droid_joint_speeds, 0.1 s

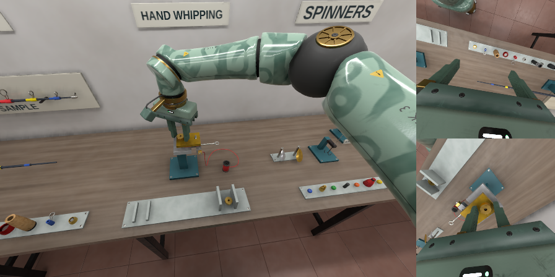R joints 116 0 -110 68 -96 93 -115, 544 26 179, 0 0 -100, 49 87 0, 34. L joints 150 86 -117 116 156 -138 85, 374 430 283, 0 0 -100, 0 100 0, 110. Torso joints 268. Base. Head -8 45. Camera 176 -11 525, 70 -10 -71, -14 -99 0

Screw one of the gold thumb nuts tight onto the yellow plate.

[0.04, 0.00, -0.04, 0.04, 0.05, -0.05, -2.20, 0.69, 0.00, 0.00, 0.00, 0.01, 0.01, -0.01, 0.01, 0.00, 0.000, 0.000, 0.000, 0.00, 0.00, 0.00]
